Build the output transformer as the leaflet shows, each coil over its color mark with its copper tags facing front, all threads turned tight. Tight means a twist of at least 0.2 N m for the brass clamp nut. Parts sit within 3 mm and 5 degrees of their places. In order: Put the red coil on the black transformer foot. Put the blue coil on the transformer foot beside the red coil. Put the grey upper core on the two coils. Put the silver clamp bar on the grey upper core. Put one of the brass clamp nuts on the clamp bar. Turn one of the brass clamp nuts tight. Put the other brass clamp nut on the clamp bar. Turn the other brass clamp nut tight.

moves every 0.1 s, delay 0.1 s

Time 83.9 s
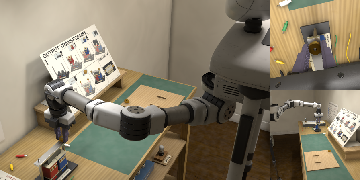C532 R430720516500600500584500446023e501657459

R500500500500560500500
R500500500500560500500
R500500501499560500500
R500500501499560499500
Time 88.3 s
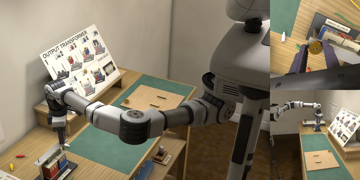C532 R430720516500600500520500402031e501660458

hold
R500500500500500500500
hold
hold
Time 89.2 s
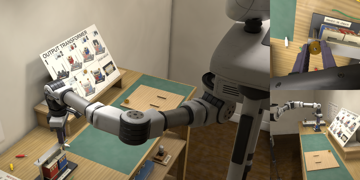C532 R430720515500600500484500401023e501661458

R500500501499562500500
R500500501499562500500
R500500501499562500500
R500500501500562500500
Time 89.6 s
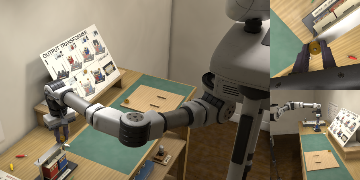C532 R430720515500600500415500448023e501662458

R500500501500562500500
R500500501499562500500
R500500501499562499500e499507501
R500500501499562499500
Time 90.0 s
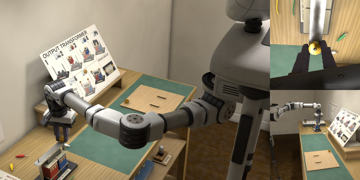C532 R430720515500600500405500531023e500664458

R500500501500562499500
R500500501500560499500
R500500501500546500500
R500500501499530500500
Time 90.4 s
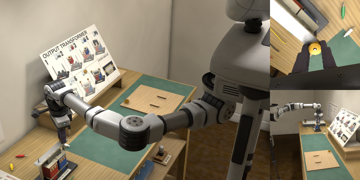C532 R430721515500600500460500592023e500666458

R500500501499522500500
R500500501500520500500
R500500501500520500500
R500500501500521500500
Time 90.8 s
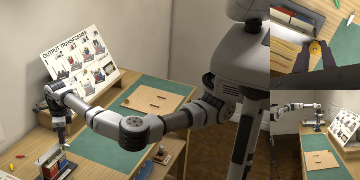C532 R430721515500600500490500599023e500666458

R500500501500521500500
R500500501500519500500
R500500501500513500500
hold
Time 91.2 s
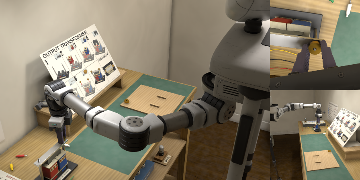C532 R430721515500600500515500599024e500667458

hold
hold
R500500501500501500514
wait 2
R500500501500501500500
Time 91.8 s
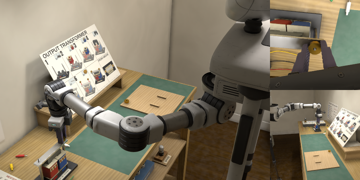C532 R430721515500600500518500598026e500667458

hold
hold
hold
hold
R500488500
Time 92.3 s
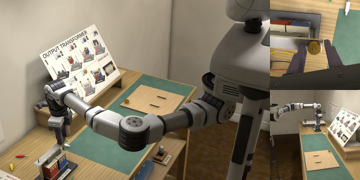C532 R430721516500600500519500598038e500667458

R502477503
R508476514500498500500
R515485527500497500503
R522497542500496500500
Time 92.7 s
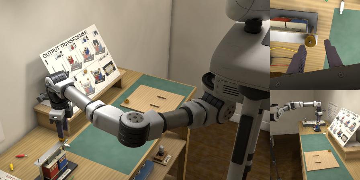C532 R432713519500600500517500599038e500663459

R528506552500495500500
R531513557500495500500
R531514558500495500500
R531514558501495500500
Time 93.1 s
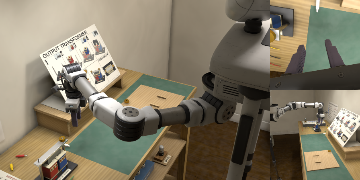C532 R443716540499600500510500599041e497662465

R532514558501495500500
R532514557501495500500
R531513557500495499503e486509539
R531513558500495499500
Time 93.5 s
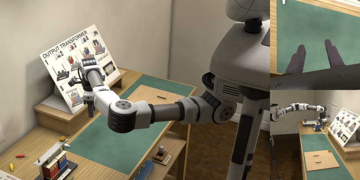C532 R457721563500600500503500600041e491664477

R531514558501495500500
R531514557501495500500
R531513557501495500500
R531514558500495500500
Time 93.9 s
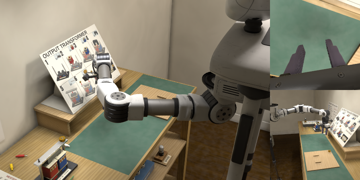C532 R469727587500600500496500600044e486667495

R531514558500495500500
R531514558501495500500
R531514556501495500500
R529517552501495500500
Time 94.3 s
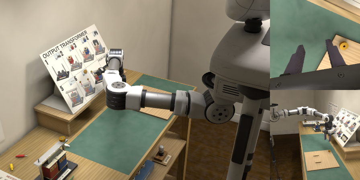C532 R482733610500600500488500599044e486670517

R525520546500495501500
R517522532500496501500
R510520518
R503513506501499500500
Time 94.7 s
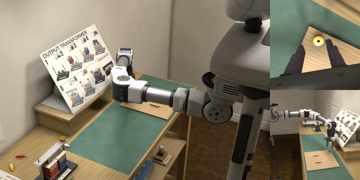C532 R491741627500600499482501598044e490674536

hold
hold
hold
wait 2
R500504501500504500500
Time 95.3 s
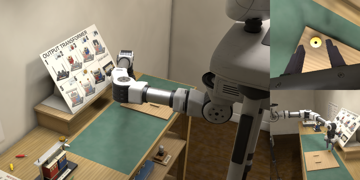C532 R492743627500600500482500598044e491675537

R501509502500507500500
R501514502500506500500
R500516501500503500500
R500516500
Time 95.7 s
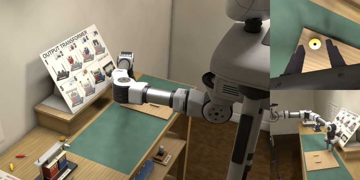C532 R492746628500600500488500599044e491677538

R500514500500501500500
R500508500
hold
hold
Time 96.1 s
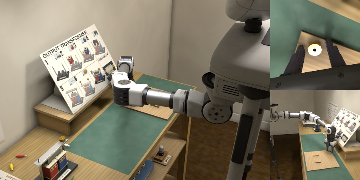C532 R492751628500600500490500599044e491679538

R500501500500500500470
hold
hold
hold
hold
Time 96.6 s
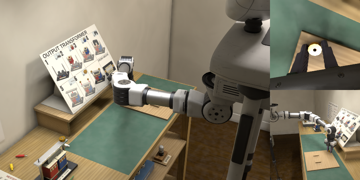C532 R492751628500600500490500599025e491679538

hold
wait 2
R500488500500492500500
R500472499500483500500
R496454493500468500500
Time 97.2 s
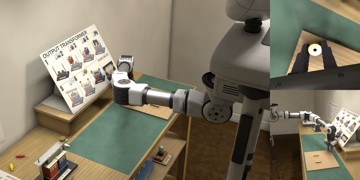C532 R492748628500600500483500599025e491679538

R491447483501455500500e493477480
R481452468501447500500e491479466
R474464454500445499500
R469476445500444499500
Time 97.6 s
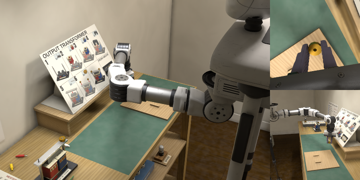C532 R487729619499600501428499569025e489670530

R467478443500443499500
R467483441500443500500
R466483441500443500500
R466483441500443500500
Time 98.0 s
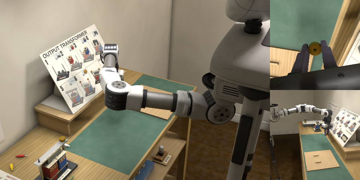C532 R473721596500600500400500497025e486664508

R467483441500443499500
R467483441500443500500
R467484441500444500500
R467483442500444500500
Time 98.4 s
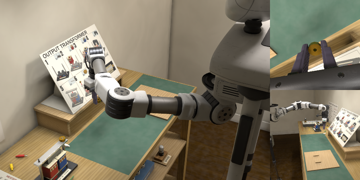C532 R460714572500600500433500425025e489658488

R467483442500444500500
R467483442500443500500
R467484441500443500500e513490473
R466483441500443500500
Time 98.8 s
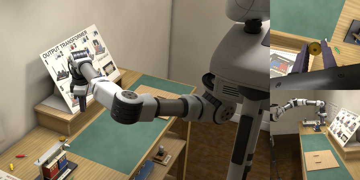C532 R446707548500600501507501400025e495652473

R466483441500444500500
R467484441499444500500
R467484442499444500500
R467486442500444501500
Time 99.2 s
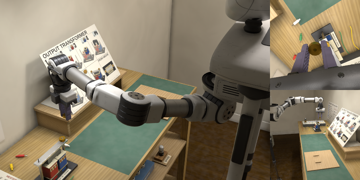C532 R432700524501600500577500436025e500648465

R467490441500444501500
R467499441500444500500
R468511444500444500500
R474528454499447500500
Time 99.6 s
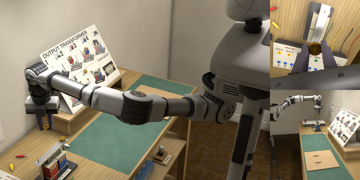C532 R418698500501600501600499510025e501646464

R481540467499452501500
R489540483499462501500
R495531493500473501500
R499517499500486500500
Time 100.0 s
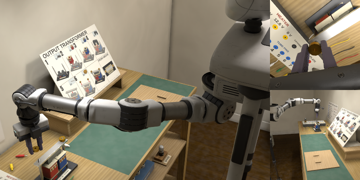C532 R412712488500600500575500566025e499653464

R500507500500495500500
hold
hold
R503500497
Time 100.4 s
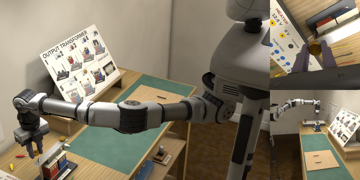C532 R411715488500600500569500572025e499655464

R505501495
R506502494
R505503496
R503504497
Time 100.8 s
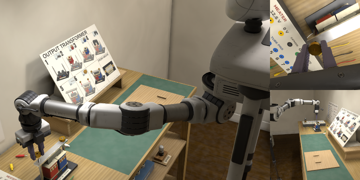C532 R413716486500600500569500572025e500654461

R501504499
R500505500
R500506500
R500507500
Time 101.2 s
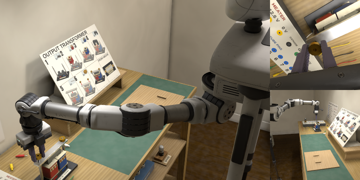C532 R414718486500600500569500572025e501655460

R500508500
R500507500
R500505500
R500502501
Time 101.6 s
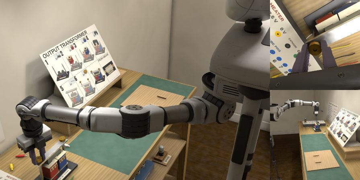C532 R414720486500600500569500572025e500656460

hold
hold
R500502501500524500500
R500501500500548500500
R500501500500561500500
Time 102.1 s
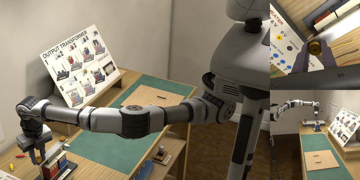C532 R414720486500600500583500556025e500657460

R500501501499562500500
R500501501499562500500
R500501501500562499500
R500501501500562499500
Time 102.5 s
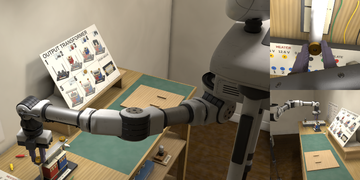C532 R414720486500600500596500474025e500658459

R500501501500562499500
R500501501500562500500
R500501501500562500500
R499501501500562499500
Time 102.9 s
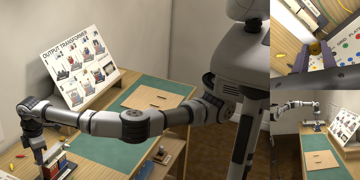C532 R414720486500600500542500409025e500660459

R499501501499562499500
R499501501500561500500
R499501501500561500500
R500501501500562500500
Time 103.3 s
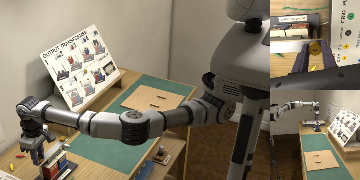C532 R414720486500600500458500409025e500662459

R500501501500562500500
R500501501500562500500
R500501501500562499500
R500501501500562499500
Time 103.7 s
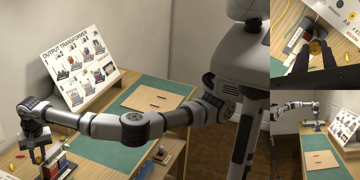C532 R414720486500600500403500474025e500663458

R500501501500562499500
R500501501500562499500
R500501501500562499500
R500501501500562499500
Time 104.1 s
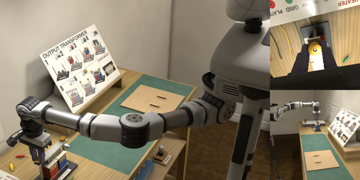C532 R414720486500600500418500557025e500664458

R500501501499562499500
R500501501499561500500
R500501501500557500510
R500501501500538500506
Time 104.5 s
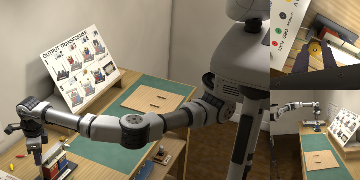C532 R414720486500600500490500599025e500665458

hold
hold
R500499499500496500500
R500498499500476500500
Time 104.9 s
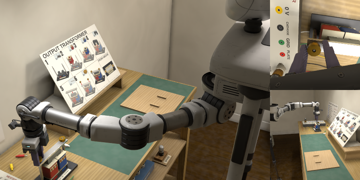C532 R414721486500600500513500599031e500665458

R500497500500453500500
R500497500500441500500
R500498500500438500500
R500500500500438500500
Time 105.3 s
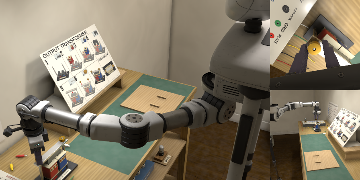C532 R414720486500600500451500587031e500664458

R500500500500438501500
R500500500500438501500
R500500500501438501500e500500499
R500500500501438500500
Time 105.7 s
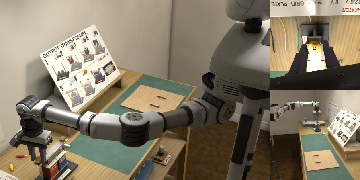C532 R414720486500600500402500518031e500663459

R500500500500438500500
R500500500500438500500
R500500500500438501500
R500500499500438501500
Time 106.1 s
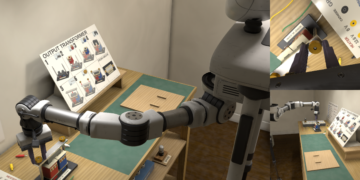C532 R414720486500600500423500436031e500662459

R500500500500438501500
R500500500500438500500
R500500500500438500500
R500500500500438501500
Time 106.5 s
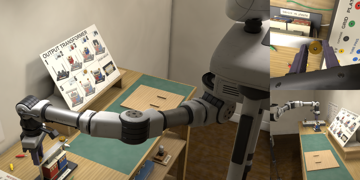C532 R414720486500600500499500400031e500661459

R500500500500439501500
R500500500500439501500
R500500500501438500500
R500500500501438500500
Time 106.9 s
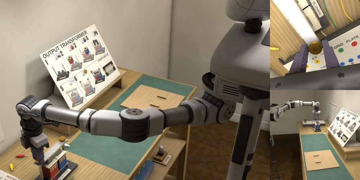C532 R414720486500600500576500435031e500659459

R500499500500438500500
R500500500500438500500e500497501
R500500500500442501483
R500500500500462501500
